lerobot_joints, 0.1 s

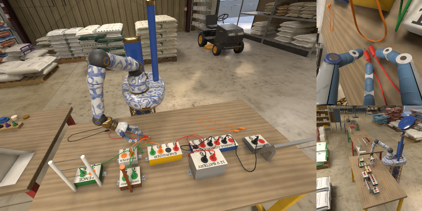R joints 31 55 -5 113 60 63 10, 418 -30 44, 12 80 -59, -8 -58 -81, 29, tips 0 -22 147, 19 12 147, -19 11 146. Torso joints 578. Base. Camera 1033 42 714, -80 8 -60, 15 99 -6
{"j1.pos": 30.6, "j2.pos": 55.3, "j3.pos": -5.3, "j4.pos": 112.6, "j5.pos": 59.9, "j6.pos": 63.4, "j7.pos": 10.1, "grip.pos": 20, "thumb_x.pos": 0.0, "thumb_y.pos": -22.4, "thumb_z.pos": 146.9, "index_x.pos": 19.2, "index_y.pos": 11.6, "index_z.pos": 146.5, "middle_x.pos": -19.5, "middle_y.pos": 10.7, "middle_z.pos": 146.4, "t1.pos": 578.1, "forward.pos": 0.0, "left.pos": 0.0, "turn_left.pos": 0.0}

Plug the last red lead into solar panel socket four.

{"j1.pos": 30.4, "j2.pos": 55.5, "j3.pos": -4.9, "j4.pos": 112.9, "j5.pos": 60.4, "j6.pos": 62.8, "j7.pos": 9.8, "grip.pos": 20, "thumb_x.pos": 0.0, "thumb_y.pos": -22.7, "thumb_z.pos": 146.7, "index_x.pos": 19.1, "index_y.pos": 11.6, "index_z.pos": 146.5, "middle_x.pos": -19.8, "middle_y.pos": 10.7, "middle_z.pos": 146.2, "t1.pos": 578.0, "forward.pos": 0.0, "left.pos": 0.0, "turn_left.pos": 0.0}
